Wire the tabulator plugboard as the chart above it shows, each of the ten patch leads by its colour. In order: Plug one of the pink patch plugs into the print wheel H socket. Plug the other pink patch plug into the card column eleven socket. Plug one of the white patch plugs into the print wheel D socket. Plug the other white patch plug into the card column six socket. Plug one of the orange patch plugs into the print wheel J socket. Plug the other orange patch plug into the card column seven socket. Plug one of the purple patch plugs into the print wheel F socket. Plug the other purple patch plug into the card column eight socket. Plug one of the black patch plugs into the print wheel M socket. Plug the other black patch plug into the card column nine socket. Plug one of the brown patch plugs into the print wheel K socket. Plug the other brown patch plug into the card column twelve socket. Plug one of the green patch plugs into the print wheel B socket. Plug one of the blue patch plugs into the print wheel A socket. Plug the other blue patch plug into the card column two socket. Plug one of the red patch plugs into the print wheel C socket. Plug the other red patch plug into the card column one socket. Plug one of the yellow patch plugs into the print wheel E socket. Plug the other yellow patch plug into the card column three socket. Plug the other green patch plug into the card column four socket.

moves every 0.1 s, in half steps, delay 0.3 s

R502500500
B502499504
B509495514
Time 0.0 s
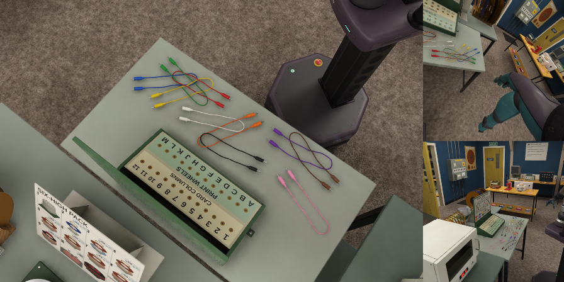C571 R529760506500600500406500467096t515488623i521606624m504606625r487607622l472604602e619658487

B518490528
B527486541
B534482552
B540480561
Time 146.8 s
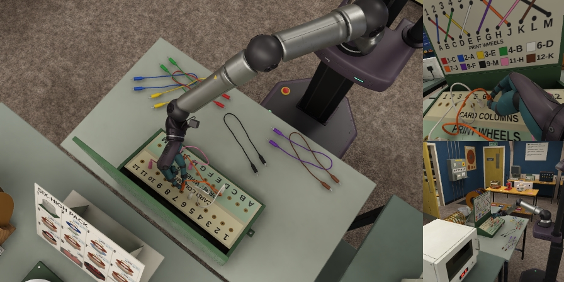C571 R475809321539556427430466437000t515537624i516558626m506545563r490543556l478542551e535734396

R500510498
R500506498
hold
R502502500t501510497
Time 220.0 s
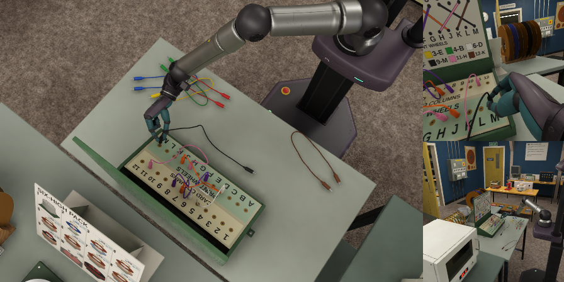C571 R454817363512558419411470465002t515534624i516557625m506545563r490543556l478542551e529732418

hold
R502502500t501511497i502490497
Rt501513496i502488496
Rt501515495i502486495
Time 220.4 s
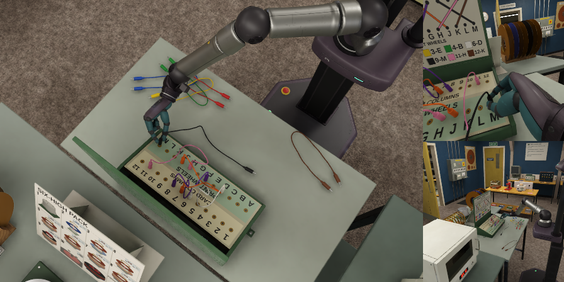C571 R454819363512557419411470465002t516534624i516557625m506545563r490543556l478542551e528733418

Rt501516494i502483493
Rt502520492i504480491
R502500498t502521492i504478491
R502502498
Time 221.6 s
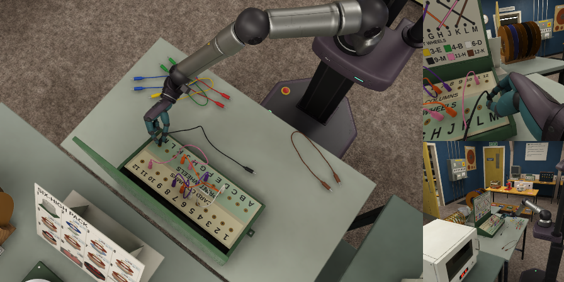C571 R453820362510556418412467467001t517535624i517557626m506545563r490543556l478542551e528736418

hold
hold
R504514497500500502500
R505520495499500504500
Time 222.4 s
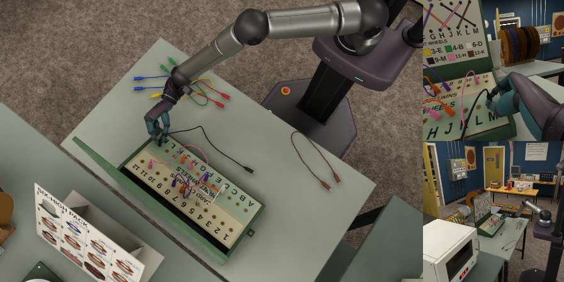C571 R453821362507555417413462468000t519536624i517557626m506545563r490543556l478542551e528738419

hold
hold
hold
R504502497505500493500t497520492
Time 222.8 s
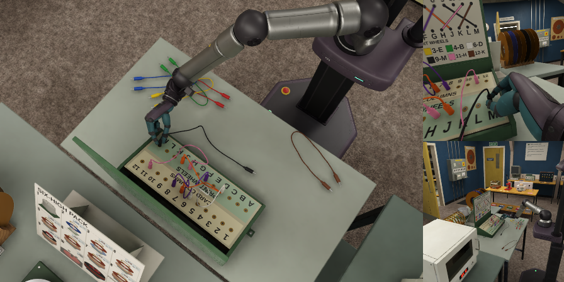C571 R453822362505554416414460469000t518536624i516557626m506545563r490543556l478542551e527740419

R504490497508498487500
R504488497508498487500
Rt498515494i503483493
Rt501506498i501494498
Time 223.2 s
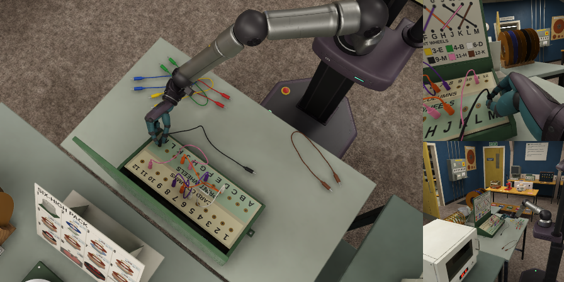C571 R453822362507555417413463468000t517536624i516557626m506545563r490543556l478542551e528738419

R504494499t502499500i500501500
Rt502497500i500503500
Rt502496500i500505500
Rt500494500i499507499m500498503r500498503l500499501
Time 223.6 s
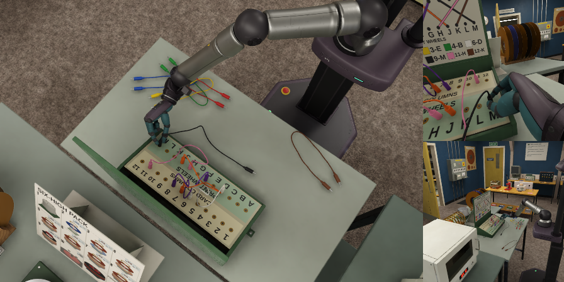C571 R454821362509556418412467467002t516535624i516558626m506545563r490543556l478542551e528736418

Rt498496500i499505499m500499503r500499503l501498505
Rt498498501i499502500m500499507r500498507l500499504
Rm500500504r500500504l500499503
Rr500500504l500500502
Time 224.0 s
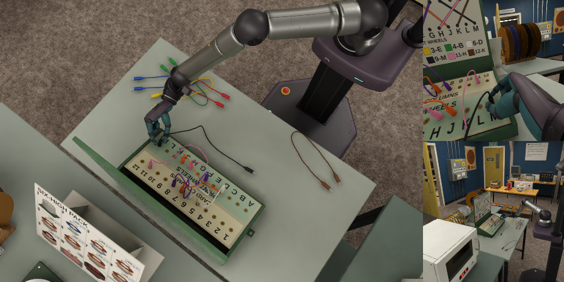C571 R454821362509556418412466467010t517529624i515565625m506544565r490542558l478540553e528736418

Ri500499500m500500502r500500502
Rr500500502l501500502
Rm500500502r500500502
Rm500500502l500500502
Rm500500502r500499501l500500502
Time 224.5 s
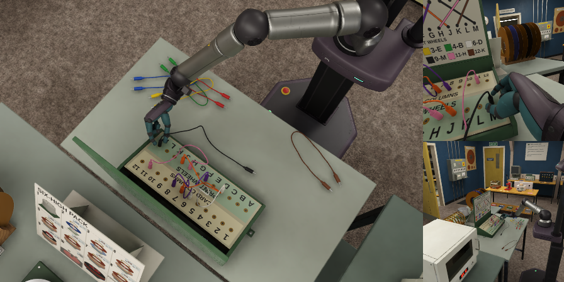C571 R454821362509556418412466467011t516528625i515565626m506543570r490541565l479539558e528736418

Rm500500502r500499501
Rm500500502
R504498499m500500502
hold
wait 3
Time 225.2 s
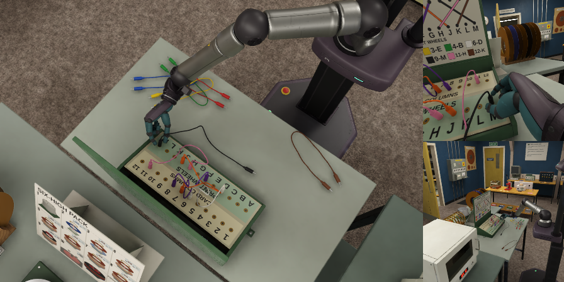C571 R454821362509556418412466467010t516528625i515565626m507543574r490540566l478539560e528736418

R503490510
R505484523
R521470539504498501500
R544460546512494502500
R578456533526484505500
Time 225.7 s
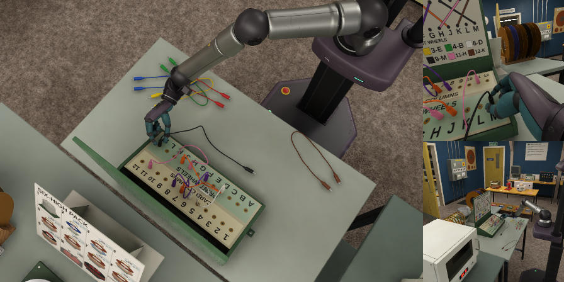C571 R454820363509556418412466467010t516528625i515565626m507543574r490540566l478539560e528735418

R610460511539476507500
R631472483547468510500
R642484465551466511500
R644498451549464511500
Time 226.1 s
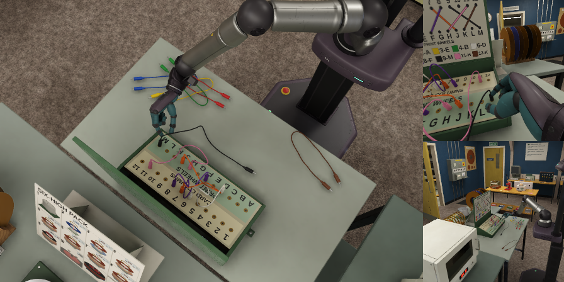C571 R464814369513566426415469458010t516529625i515565626m507543574r490540566l478539560e531720417

R645506443547464510500
R646516435545464510500
R644522433541466510500
R643530430537468509500
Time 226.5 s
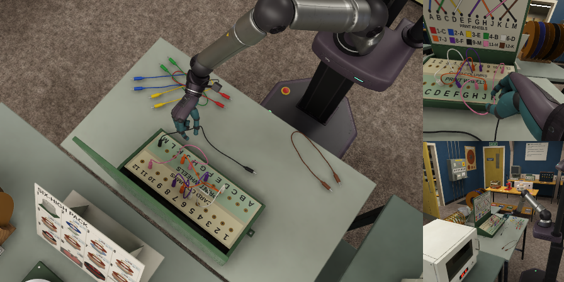C571 R487814363520584450427479435010t516529625i515565626m507543574r490540566l478539560e541704405

R639536430533470509500
R630546431529474508500
R620552435524478505500
R598558447516484504500
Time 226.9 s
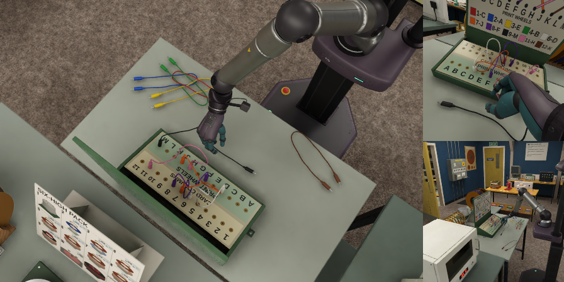C571 R510819352522594473441491420010t516529625i515565626m507543574r490540566l478539560e553696393

R574558462510490501500e521530446
R547550478
R526536489
R510522497
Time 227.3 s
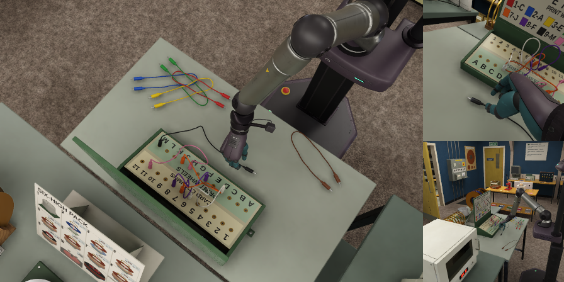C571 R527828343522597486450499414010t516529625i515565626m507543574r490540566l478539560e559698383

hold
hold
hold
hold
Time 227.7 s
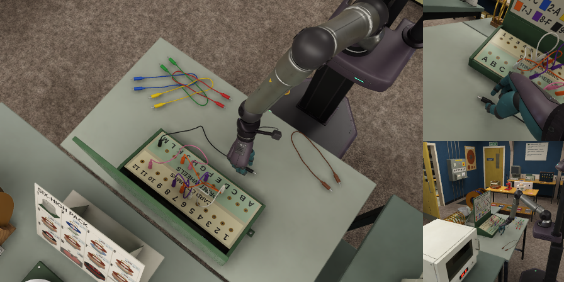C571 R530833341522597487450500413010t516529625i515565626m507543574r490540566l478539560e559701379

hold
hold
R498498502
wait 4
R501512504
R501522506
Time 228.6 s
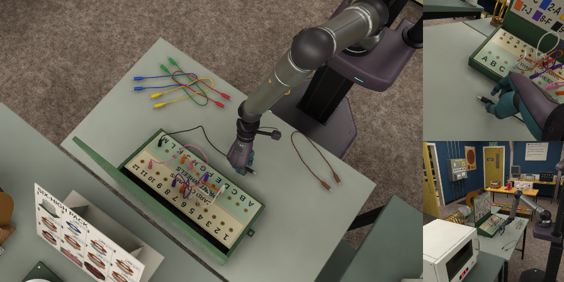C571 R530833341522597487450500413010t516529625i515565626m507543574r490540566l478539560e559701379

R501526506
R499520504
hold
hold
hold
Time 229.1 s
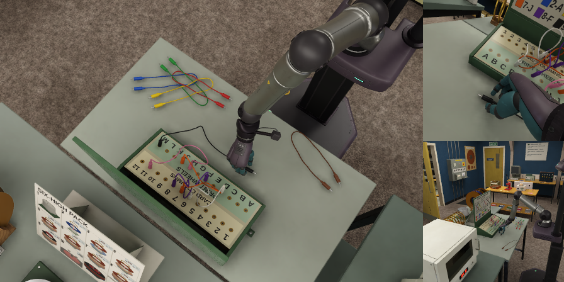C571 R530836342522597487450500413010t516529625i515565626m507543574r490540566l478539560e558705378

Rt499507500i501494500
hold
Rt499507499i501494500
R502504500t499509499i501494500
Rt499508499i501494500
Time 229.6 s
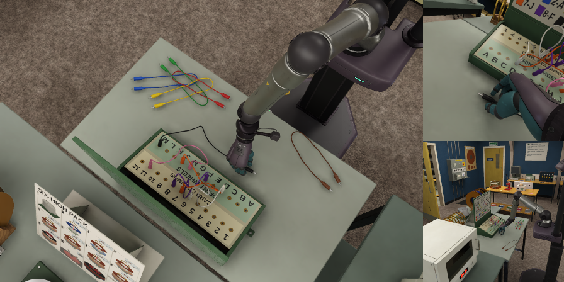C571 R530837342522597487450500413008t516529625i515562626m507543574r490540566l478539560e558705378

Rt499505499i500499499
Rt500509497i501492497r500500499l501500499
Rt500515494i502485494m500500497r500500497l501500497
Rt501521492i503480492
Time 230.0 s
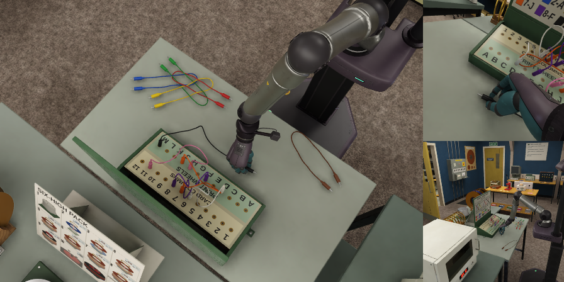C571 R530837342522597487450500413002t516534626i516558627m507543574r490540566l478539560e558705378

Rm500500497r500500497
Rm500500497r500500497l500500498
Rm500500497l501500498
Ri503482493m500500497r500500497l501501498
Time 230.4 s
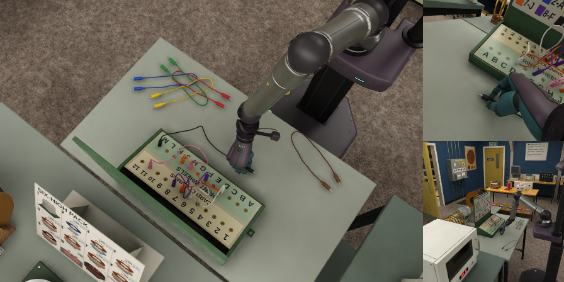C571 R530837342522597487450500413000t516535625i516556625m507543571r490540563l479540557e558705378

Rm500500497r500500497l500501498
hold
Rm500500497r500501497l500500498
R502500502
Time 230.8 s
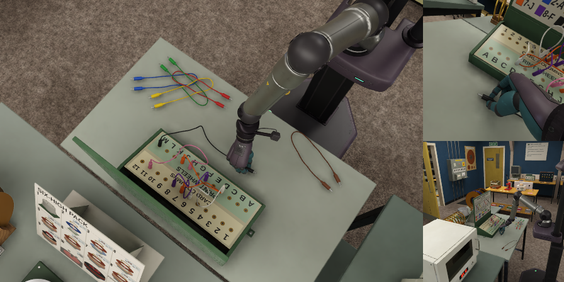C571 R530837342522597487450500413000t516535625i516556625m507543568r490540560l479540554e558705378

R502490502m500500497l500501498
R500474502
R498444502t502517494i503485494m500501498r499501499
R491414505500504502500t501511496i502490496
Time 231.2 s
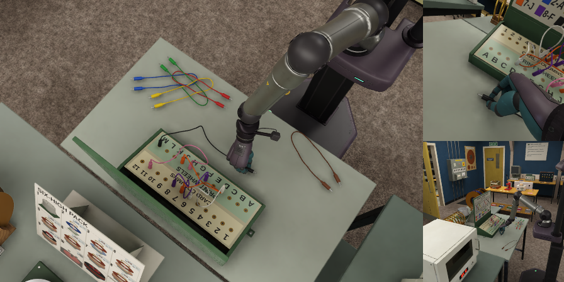C571 R530837342522597487450500413000t516535625i516556626m507543565r490541557l479541552e558705378

R474392511500520500500t501510497i501492497m500501499r500502499
R455392516500538500500
R443444519500552498500t501510497
R439508520500556500500
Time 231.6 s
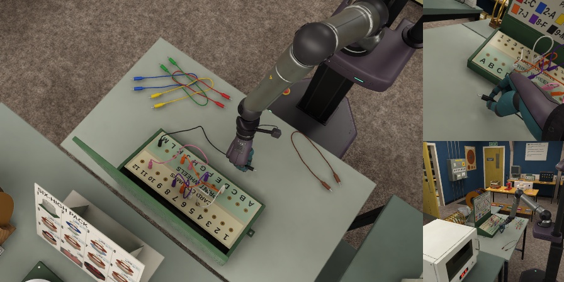C571 R528825342521597486447500415001t515535624i516557626m507545563r490542556l478542551e562695383

R451564516500544498500i502490497e488556454
R466588512500528500500t502512496i502488496e479578445
R481586508t502514496i502486495
R491572505t502516495i502485494
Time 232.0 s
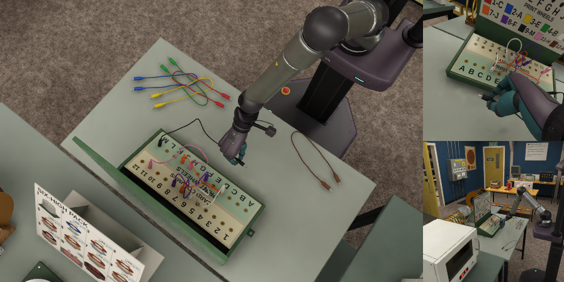C571 R519822345518597481426500433001t515535624i516557626m507545562r490543556l478542551e564693383

R497552504t501510497i501490496
R502534502t501509497i501491497
R502518502
Rt501507498i501493498
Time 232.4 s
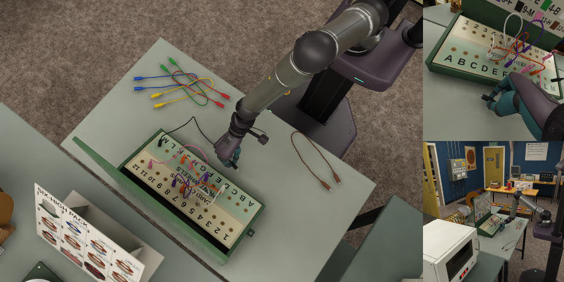C571 R516834345516597480422500438001t516535625i516557626m507545562r490543556l478542551e560704377

Rt500502499i500497499
Rt500499500i500501500
Rt500497500i500503500
Rt500495500i499505500
